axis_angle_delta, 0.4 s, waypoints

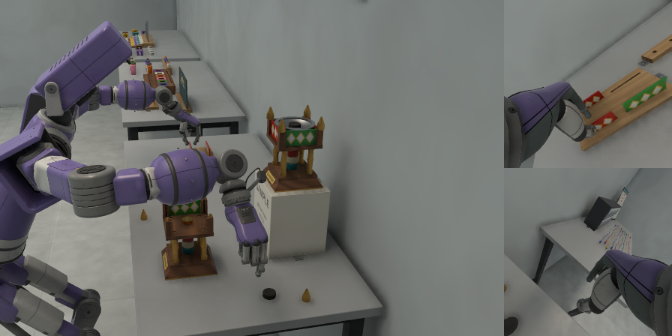R 537 -527 171, 1 1 -100, 19 -98 -1, 24, tips 15 20 125, 15 74 125, 6 43 74, -10 40 66. L 547 534 65, 0 0 -100, -100 1 0, 7, tips 15 -31 124, 16 -62 125, 6 -44 74, -10 -40 66. Base. Camera 278 -1486 833, 23 89 -40, 97 -24 2

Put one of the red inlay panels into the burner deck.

right gripper: 2.5; thumb: 0.0 0.0 0.0; index: 0.0 0.0 0.0; middle: 0.0 0.0 0.0; ring: 0.0 0.0 0.0
left position: -0.1 0.0 -2.2; gripper: 0.7; thumb: 0.0 0.0 0.0; index: 0.0 0.0 0.0; middle: 0.0 0.0 0.0; ring: 0.0 0.0 -0.1
base: 0.0 0.0 0.0
